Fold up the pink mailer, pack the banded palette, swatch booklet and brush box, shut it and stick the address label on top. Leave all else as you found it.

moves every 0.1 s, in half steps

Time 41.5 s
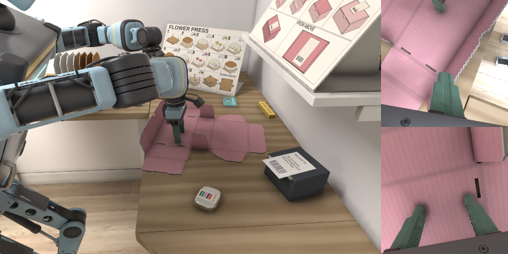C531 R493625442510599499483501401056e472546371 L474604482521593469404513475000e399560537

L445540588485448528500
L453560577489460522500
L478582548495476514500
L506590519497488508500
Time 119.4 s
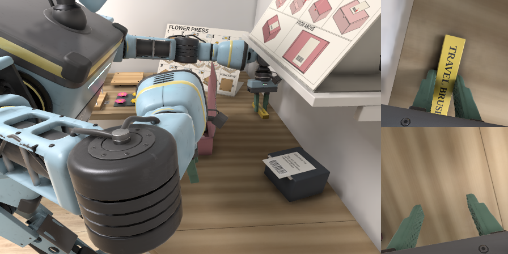C531 R505604374521598500500500400063e485542297 L576625490503598479401500487025e497566503

hold
L488476504
L475456509
L452458517500502500500e454486581
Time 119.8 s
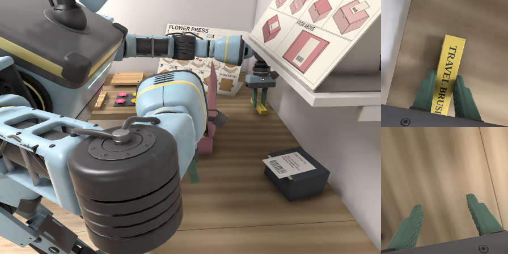C531 R505604374521598500500500400063e485542297 L572619491503598479401500487025e495565509

L431476522e443492591
L416484526500502500500
L404484528500504500500
L397480529
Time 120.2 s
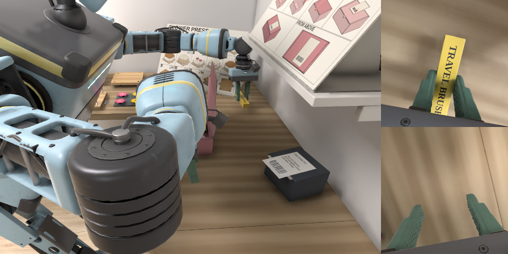C531 R505604374521598500500500400063e485542297 L553615497503598480401501489025e480564529

L393480530499504502500
L394480526
L394480522499504502500e412480557
L397480514e413474549
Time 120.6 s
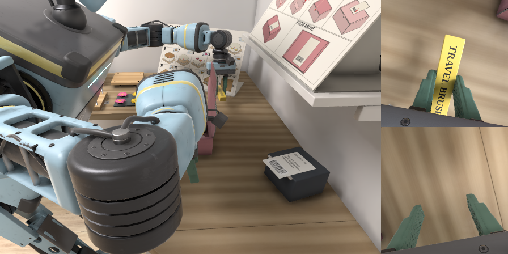C531 R505604374521598500500500400063e485542297 L534611502503598480400501491025e461561543

L403482506497504501500
L412482494
L417482481499504502500
L421482466
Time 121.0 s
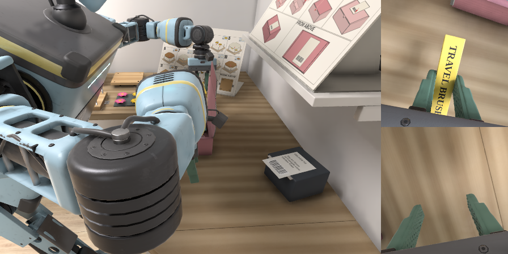C531 R505604374521598500500500400063e485542297 L512607500502598479400501494025e445557550

L425482446499504502500
L434482428499504502500
L450486421499504502500
L467490417500504500500
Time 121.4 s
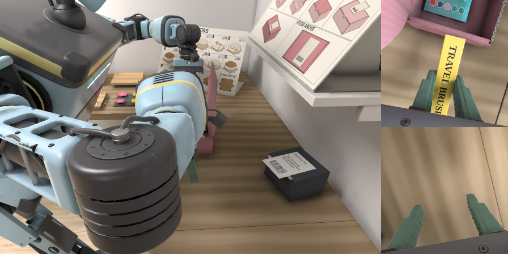C531 R504604374521598500499500400063e485542297 L499603485501598479400500496025e443555551

L479494418500504500500
L488496417e566508475
L496498419499502502500
L502500421500504500500
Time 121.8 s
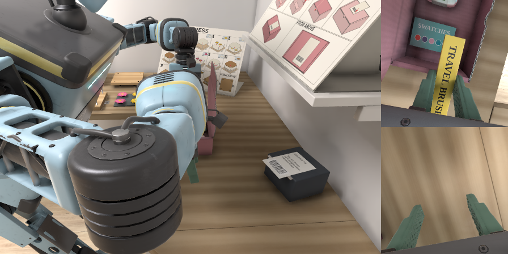C531 R505604374521598500499500400063e485542297 L497603467500598479400500498025e456558546

L507502425
L510504428498502499500
L511506431
L511506435
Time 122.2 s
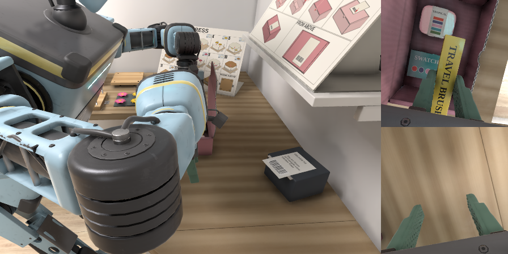C531 R505604374521598500500500400063e485542297 L499603454501598479400501500025e471561537

L512506438
L514508439e552506452
L513516441e546508452
L510530454e531518461
